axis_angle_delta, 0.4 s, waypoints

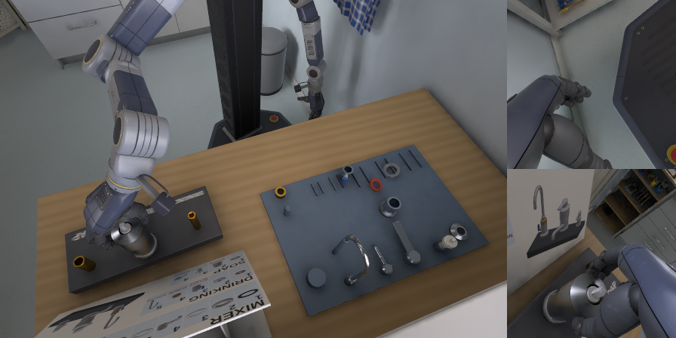R 421 -614 946, 0 0 -100, 3 -100 0, 54, tips 15 13 124, 24 81 125, 7 82 125, -10 43 55, -22 42 51. L 82 239 436, -49 0 -87, -87 0 49, 96, tips 15 12 123, 21 -106 124, 4 -106 125, -13 -107 122, -28 -104 102. Base. Camera 718 -515 1505, -41 29 -86, 58 82 0

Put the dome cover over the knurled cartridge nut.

right position: 0.0 0.0 0.0; gripper: 6.4; thumb: 0.0 -0.5 0.0; index: 0.0 0.6 0.0; middle: 0.0 0.6 0.0; ring: 0.0 0.0 0.0; little: 0.0 0.0 0.0
left position: 0.0 0.0 0.0
base: 0.0 0.0 0.0
